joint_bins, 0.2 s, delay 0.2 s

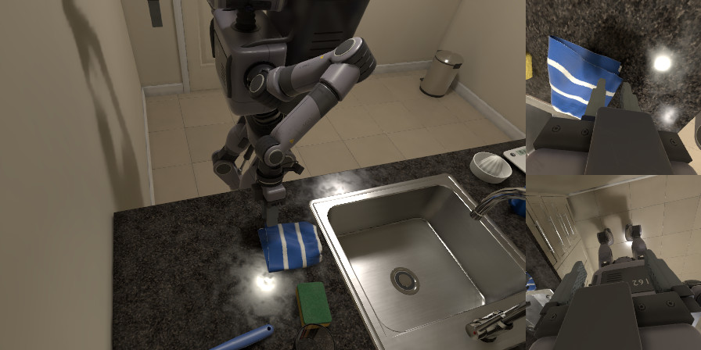R joints 150 -4 -107 57 151 -107 62, 341 23 1274, 0 0 -100, 0 -100 0, 94. L joints 38 144 -72 128 97 -51 -3, 134 587 953, 0 26 -96, 6 -96 -26, 26. Torso joints 350. Camera 346 1049 1677, -24 -63 -74, -96 28 7

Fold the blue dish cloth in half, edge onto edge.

128 128 128 128 128 128 128 255 127 125 125 128 123 131 132 69 128
